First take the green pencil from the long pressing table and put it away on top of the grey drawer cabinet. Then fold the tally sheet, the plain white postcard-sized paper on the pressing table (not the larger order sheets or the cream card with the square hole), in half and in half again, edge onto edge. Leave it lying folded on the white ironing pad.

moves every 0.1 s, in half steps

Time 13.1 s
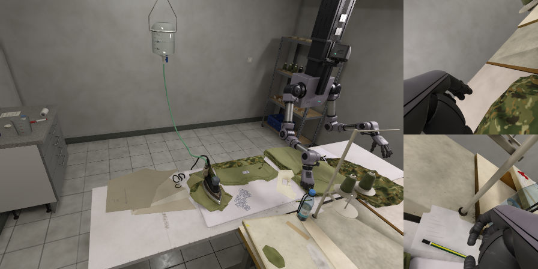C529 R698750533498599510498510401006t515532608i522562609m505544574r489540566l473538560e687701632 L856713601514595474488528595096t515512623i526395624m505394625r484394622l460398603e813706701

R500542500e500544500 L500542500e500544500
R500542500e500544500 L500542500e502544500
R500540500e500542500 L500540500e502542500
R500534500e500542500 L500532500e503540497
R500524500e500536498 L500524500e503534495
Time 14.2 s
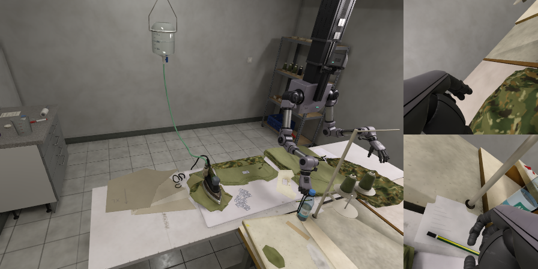C529 R698760533498599510498510401006t515532608i522562609m505544574r489540566l473538560e686714632 L856724601514595474488528595096t515512623i526395624m505394625r484394622l460398603e814720700

R508528470500502500500
R509536467
R507536476
R501536487
R499534496
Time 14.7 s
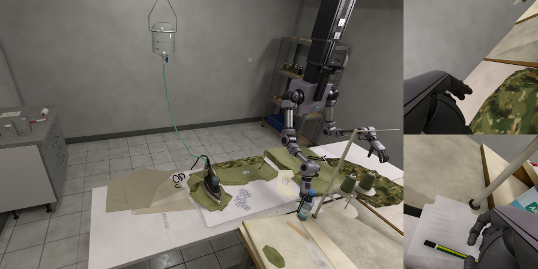C529 R700769527498599511498511401006t515532608i522562609m505544574r489540566l473538560e691711626 L856724601514595474488528595096t515512623i526395624m505394625r484394622l460398603e813720700

R500520500
R500508500
hold
hold
R500502500
R500506500
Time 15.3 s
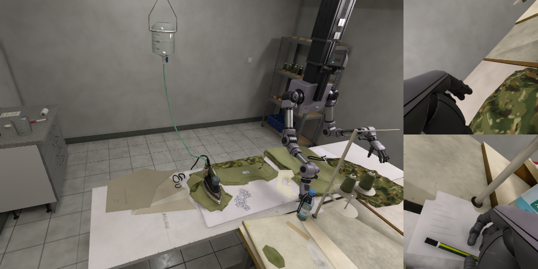C529 R700771527498599510498510401006t515532608i522562609m505544574r489540566l473538560e691711626 L856724601514595474488528595096t515512623i526395624m505394625r484394622l460398603e814720700

R500510500
R500512500
R500512500
R500512500
R500498502
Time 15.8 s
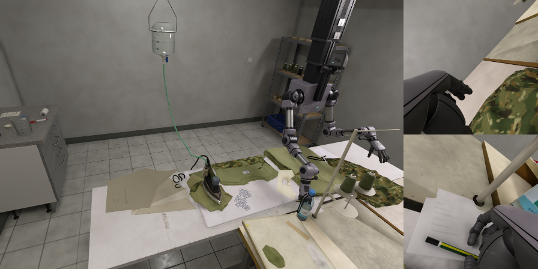C529 R700773526498599510498510401006t515532608i522561609m505544574r489540566l473538560e692710625 L856724601514595474488528595096t515512623i526395624m505394625r484394622l460398603e814720700

R499498504
hold
hold
R500500500
hold
hold
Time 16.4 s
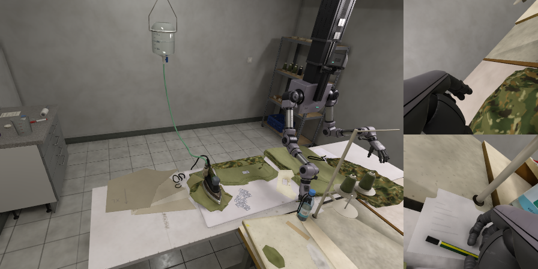C529 R700773527498599510498510401006t515532608i522561609m505544574r489540566l473538560e691711626 L856724601514595474488528595096t515512623i526395624m505394625r484394622l460398603e814720700

R501502496
R502502491
R504502489
R504500489
R502500489
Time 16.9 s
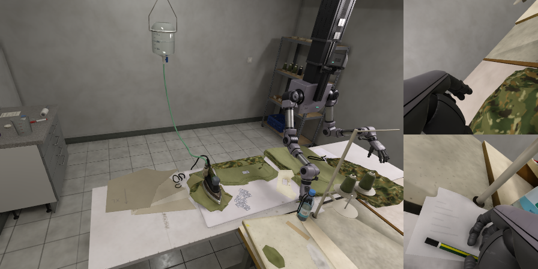C529 R700773525498599511498510401006t515532608i522561609m505544574r489540566l473538560e693709623 L856724601514595474488528595096t515512623i526395624m505394625r484394622l460398603e814720700

R502500491
hold
R500500498
hold
Ri500500501
Rt500503500i500499500
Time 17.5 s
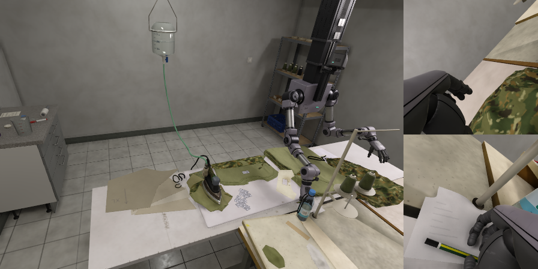C529 R701773523498599510498510401006t515532608i522561609m505544574r489540566l473538560e693708622 L856724601514595474488528595096t515512623i526395624m505394625r484394622l460398603e813720700

Rt500506500i499496500
R500502500t500505500i499495500
hold
Rt500502500i499496500
Rt500502500i499495500
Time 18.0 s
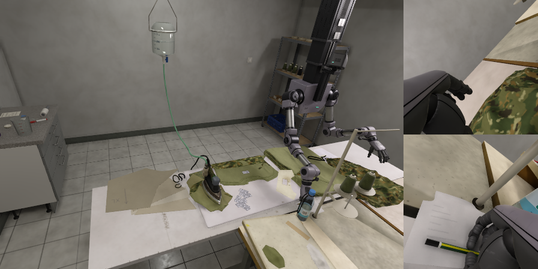C529 R701774523498599510498510401000t515537608i522555609m505544574r489540566l473538560e693708622 L856724601514595474488528595096t515512623i526395624m505394625r484394622l460398603e814720700

Rt500503500
Rt500499500i500499500
R500502502t501503498i500497498m500500499r500500499l500500499
R500504502t501505497i500495497m500500497r500500497l500500497
Rt501505498
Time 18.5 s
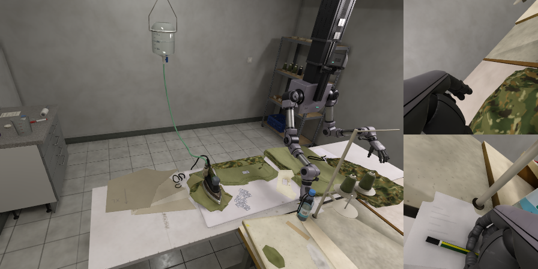C529 R701774523498599510498510401000t515538608i521553609m505544572r489540564l473538558e693708622 L856724601514595474488528595096t515512623i526395624m505394625r484394622l460398603e814720700

Rm500500497r500500497
Rm500500497r500500497l500500498
R500504502m500500497l500500498
Rm500500497r500500497l500500498
Rm500500497r500501497l500500498
